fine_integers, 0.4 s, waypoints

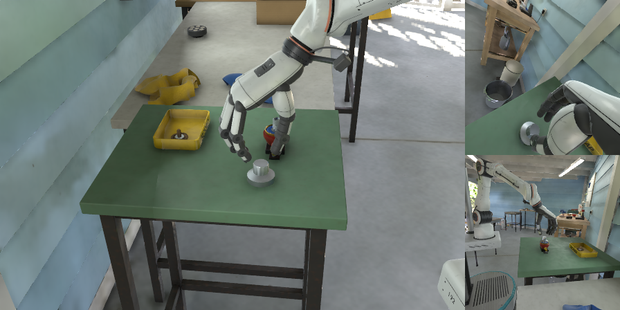R 468 -350 937, 0 0 -100, 99 10 0, 42, tips 21 35 176, 30 98 178, 6 98 178, -18 99 172, -39 102 155. Camera 602 472 1458, -8 -84 -54, -99 12 -4
46794,-35029,93662,-21004,-23309,-35,4188,2147,3487,17641,3005,9787,17821,565,9823,17797,-1787,9920,17241,-3946,10199,15529

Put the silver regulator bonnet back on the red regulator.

46596,-35006,91662,-21015,-23282,-50,4103,2156,3591,17642,3004,9640,17820,566,9676,17795,-1787,9823,17239,-3946,10058,15529
